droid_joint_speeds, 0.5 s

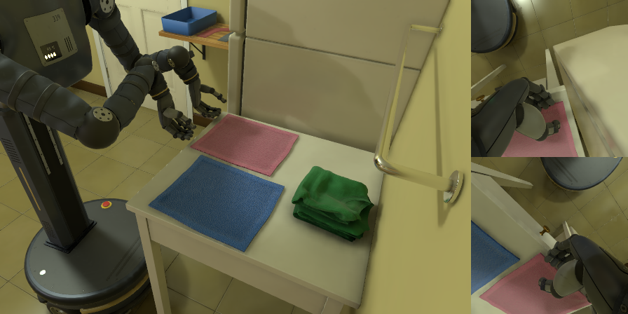R joints 59 -8 -95 96 31 -99 -80, 420 135 849, 91 3 -40, -40 -1 -91, 30, tips 14 24 124, 21 69 125, 4 69 126, -13 70 122, -27 72 109. L joints -7 33 -5 131 16 -92 -142, 444 333 847, 88 24 -40, 39 10 92, 29, tips 14 -25 124, 21 -69 125, 4 -69 125, -13 -70 122, -28 -72 110. Torso joints 684. Base. Camera 833 -635 1422, -25 75 -61, 94 34 4

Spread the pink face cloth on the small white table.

[-0.06, -0.01, 0.00, 0.05, -0.12, -0.08, 0.00, 0.68, 0.000, 0.000, 0.000, 0.000, 0.000, 0.000, 0.000, 0.000, 0.000, 0.000, 0.000, 0.000, 0.000, 0.000, 0.000, -0.08, 0.01, 0.02, 0.07, -0.04, 0.04, 0.02, 0.68, 0.000, 0.000, 0.000, 0.000, 0.000, 0.000, 0.000, 0.000, 0.000, 0.000, 0.000, 0.000, 0.000, 0.000, 0.000, 0.001, 0.000, 0.000, 0.000]
